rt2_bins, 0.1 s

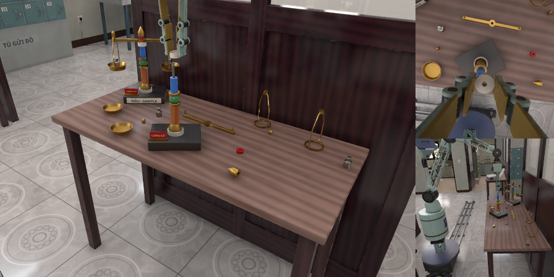R 780 -123 1096, 1 -3 -100, -15 -99 3, 34. Base. Camera -106 -638 1365, 79 35 -50, 42 -91 2

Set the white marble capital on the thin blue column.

0 128 129 125 128 128 128 210 128 128 128
